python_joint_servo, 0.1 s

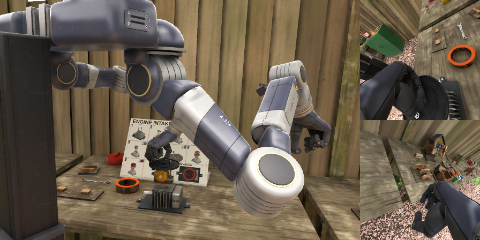R joints 87 61 -64 111 50 -89 25, 434 -430 311, 0 0 -100, 94 -34 0, 11, tips 17 29 107, 18 66 108, 6 44 74, -10 40 66, -21 39 59. L joints 7 83 -110 68 108 -103 -155, 405 83 164, -1 0 -100, 81 -58 -1, 0, tips 18 -35 106, 19 -55 108, 6 -45 63, -10 -42 56, -22 -42 51. Torso joints 746. Base. Camera -352 -630 533, 77 62 -18, 63 -77 3
right.servo_j([1.514, 1.062, -1.109, 1.933, 0.873, -1.562, 0.441])
right.gripper.move(0.011)
right.move_thumb(0.017, 0.029, 0.107)
right.move_index(0.018, 0.066, 0.108)
right.move_middle(0.006, 0.044, 0.074)
right.move_ring(-0.010, 0.040, 0.066)
right.move_little(-0.021, 0.039, 0.059)
left.servo_j([0.115, 1.454, -1.914, 1.186, 1.879, -1.798, -2.697])
left.gripper.move(0.000)
left.move_thumb(0.018, -0.035, 0.106)
left.move_index(0.019, -0.055, 0.108)
left.move_middle(0.006, -0.045, 0.063)
left.move_ring(-0.010, -0.042, 0.056)
left.move_little(-0.022, -0.042, 0.051)
torso.move(0.746)
base.move(0.000, 0.000, 0.000)

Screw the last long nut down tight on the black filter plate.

right.servo_j([1.515, 1.061, -1.109, 1.932, 0.873, -1.561, 0.439])
right.move_thumb(0.017, 0.028, 0.107)
right.move_index(0.018, 0.065, 0.108)
left.servo_j([0.115, 1.455, -1.914, 1.191, 1.874, -1.792, -2.691])
left.move_thumb(0.018, -0.037, 0.105)
left.move_index(0.019, -0.053, 0.107)
left.move_ring(-0.010, -0.043, 0.056)
